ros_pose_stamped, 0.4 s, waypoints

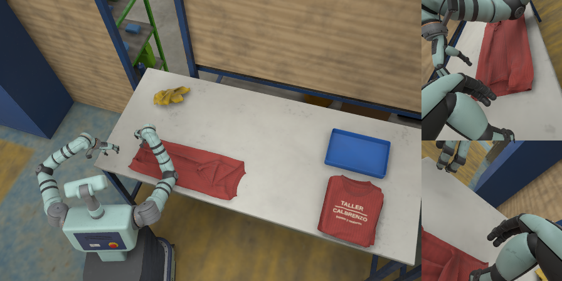R 604 -127 953, 2 2 -100, 62 79 3, 49, tips 12 9 105, 18 70 105, 3 70 105. L 521 44 957, 1 0 -100, -24 97 -1, 49, tips 12 -9 105, 18 -70 106, 3 -70 106. Base. Camera -554 -721 2877, 51 8 -86, 0 -100 -9
right_pose: {position: {x: 0.6044, y: -0.1266, z: 0.9532}, orientation: {x: 0.327, y: 0.945, z: 0.012, w: 0.008}}
right_gripper: {position: 0.0491}
right_thumb: {thumb_x: 0.0123, thumb_y: 0.0086, thumb_z: 0.1047}
right_index: {index_x: 0.0178, index_y: 0.0703, index_z: 0.1053}
right_middle: {middle_x: 0.0031, middle_y: 0.0704, middle_z: 0.1052}
left_pose: {position: {x: 0.5208, y: 0.0440, z: 0.9574}, orientation: {x: -0.123, y: 0.992, z: -0.002, w: 0.003}}
left_gripper: {position: 0.0491}
left_thumb: {thumb_x: 0.0125, thumb_y: -0.0085, thumb_z: 0.1045}
left_index: {index_x: 0.0178, index_y: -0.0703, index_z: 0.1057}
left_middle: {middle_x: 0.0033, middle_y: -0.0702, middle_z: 0.1057}
base: {forward: 0.0000, left: 0.0000, turn_left: 0.000}

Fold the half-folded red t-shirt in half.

right_pose: {position: {x: 0.6428, y: -0.1019, z: 0.9177}, orientation: {x: 0.183, y: 0.983, z: -0.001, w: 0.003}}
right_gripper: {position: 0.0496}
right_thumb: {thumb_x: 0.0125, thumb_y: 0.0091, thumb_z: 0.1047}
right_index: {index_x: 0.0177, index_y: 0.0697, index_z: 0.1053}
right_middle: {middle_x: 0.0031, middle_y: 0.0698, middle_z: 0.1053}
left_pose: {position: {x: 0.4977, y: -0.0387, z: 0.9230}, orientation: {x: 0.117, y: 0.993, z: -0.004, w: 0.002}}
left_gripper: {position: 0.0494}
left_thumb: {thumb_x: 0.0126, thumb_y: -0.0090, thumb_z: 0.1045}
left_index: {index_x: 0.0178, index_y: -0.0698, index_z: 0.1057}
left_middle: {middle_x: 0.0034, middle_y: -0.0696, middle_z: 0.1058}
base: {forward: -0.0001, left: 0.0001, turn_left: 0.000}
